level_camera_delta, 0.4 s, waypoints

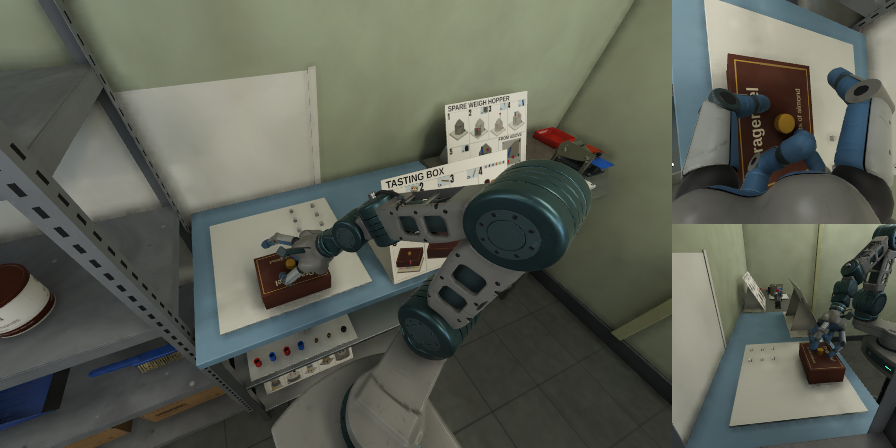R -115 582 425, -59 77 24, 36 -2 93, 52, tips 0 -38 157, 83 0 158, 0 33 157, 24 0 98. Base. Camera 671, 0 71 70, 100 -1 0

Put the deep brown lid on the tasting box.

R500500500500500500506t500499500i499500500m500505500r500500501 B500500500
